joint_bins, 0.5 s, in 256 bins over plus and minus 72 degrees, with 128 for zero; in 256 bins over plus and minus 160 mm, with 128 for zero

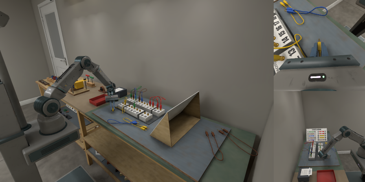R joints -12 51 -4 93 -30 76 -28, 514 -42 41, -43 -60 -67, -81 59 0, 12. Torso joints 488. Base. Camera -138 -966 629, 67 65 -36, 68 -73 -4

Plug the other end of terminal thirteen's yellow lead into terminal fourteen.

140 116 129 127 145 124 129 0 128 128 128 128
